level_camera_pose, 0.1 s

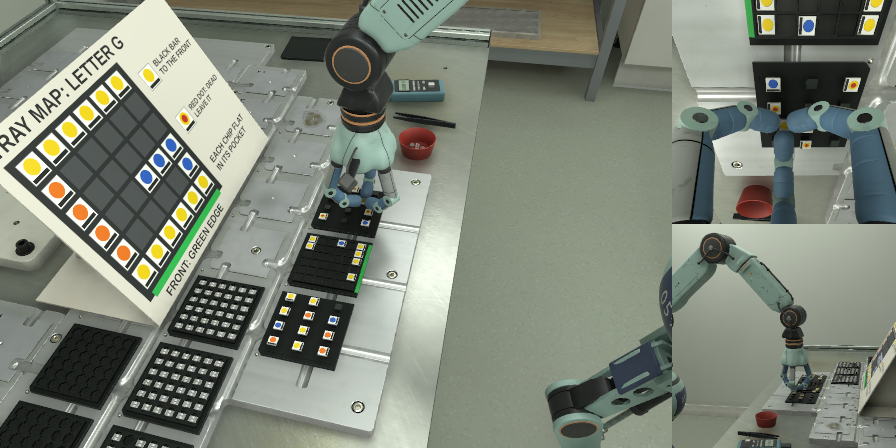R 14 581 634, 0 100 0, -71 -1 71, 9, tips 0 -13 132, 10 6 133, -11 6 133. Base. Camera 606, -3 70 71, 100 5 0
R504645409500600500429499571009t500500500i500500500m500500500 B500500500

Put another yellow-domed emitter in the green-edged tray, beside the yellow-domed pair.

R495645401500600500429499571000t500503498i495497497m505497497
